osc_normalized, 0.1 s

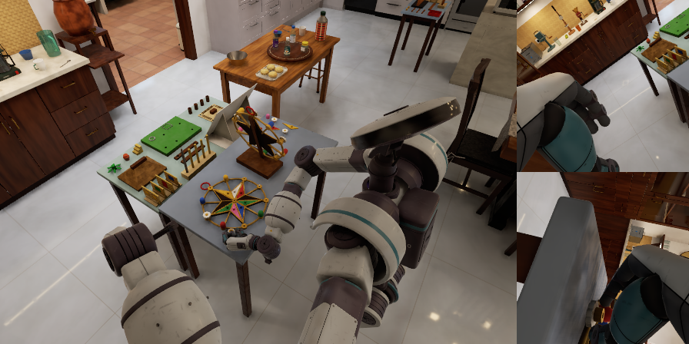R 570 129 826, 77 -50 -41, 55 83 2, 17, tips 21 31 153, 23 84 154, 9 54 93. L 464 582 1334, 4 0 -100, -100 0 -4, 50, tips 21 -23 153, 34 -93 155, 9 -93 155. Base. Camera -61 690 2085, 44 -54 -71, -79 -62 -2

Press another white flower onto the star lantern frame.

[0.000, 0.000, 0.000, 0.000, 0.000, 0.000, 0.84, 0.000, 0.009, 0.000, 0.000, -0.009, 0.000, 0.000, 0.000, 0.000, 0.000, 0.000, 0.000, 0.000, 0.000, 0.000, 0.15, 0.000, 0.000, 0.000, 0.000, 0.000, 0.000, 0.000, 0.000, 0.000, 0.000, 0.000, 0.000]
